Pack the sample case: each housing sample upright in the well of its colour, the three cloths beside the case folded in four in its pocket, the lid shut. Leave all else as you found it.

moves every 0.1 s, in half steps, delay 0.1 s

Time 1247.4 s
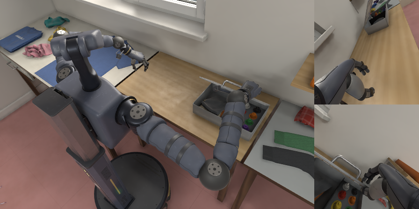C548 R588696424527591531559459570014t516532625i524561625m506561625r490540566l478539560e529667318 L453725527500600500400500509046t515484624i524423625m506423625r490459565l479461559e353654523

R484528482511500491500t499502499
R484530482511500491500
R484530482510500490500
R486530483510500490500
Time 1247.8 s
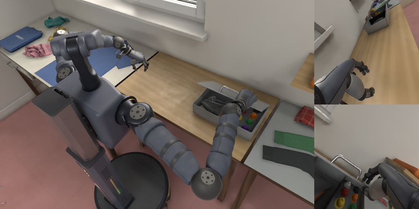C548 R585702420532586538556450566014t515532624i524561625m506561625r490540566l478539560e522669313 L453725528500600500400500509046t515484624i524423625m506423625r490459565l479461559e353654523

R487530485511500491500
R487532485511500491500t500501500
R489534486511500491500
R490534487513500490500
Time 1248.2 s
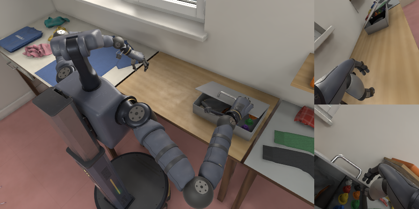C548 R582708417538581545552441561014t515533624i524561625m506561625r490540566l478539560e515676309 L453725528500600500400500509046t515484624i524423625m506423625r490459565l479461559e353654523

R490534487511500489500
R490536490510500490500
R491536492511500491500
R493534493511500491500
